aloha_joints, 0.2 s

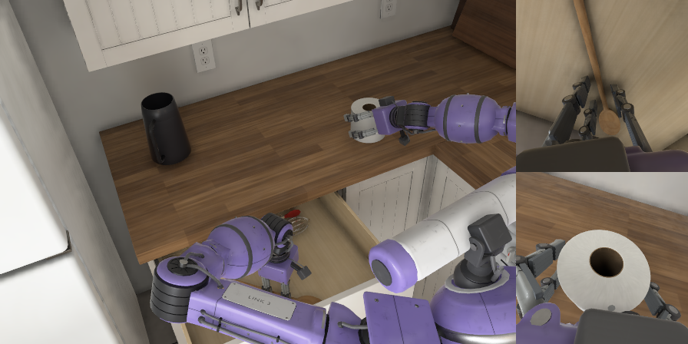R joints 123 79 -94 87 -130 31 -117, 879 -270 216, 86 9 -50, 10 -100 -1, 128. L joints 124 81 -103 118 -90 65 -75, 533 204 21, 0 0 -100, 67 -74 0, 36. Torso joints 292. Camera -210 475 1119, 73 -24 -64, -39 -92 -10
[2.159, 1.419, -1.806, 2.057, -1.570, 1.135, -1.316, 0.28, 2.150, 1.372, -1.642, 1.520, -2.272, 0.542, -2.046, 1.00, 0.292]

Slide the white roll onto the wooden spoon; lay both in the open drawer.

[2.157, 1.418, -1.806, 2.057, -1.571, 1.133, -1.324, 0.00, 2.150, 1.373, -1.643, 1.517, -2.268, 0.539, -2.050, 0.75, 0.292]
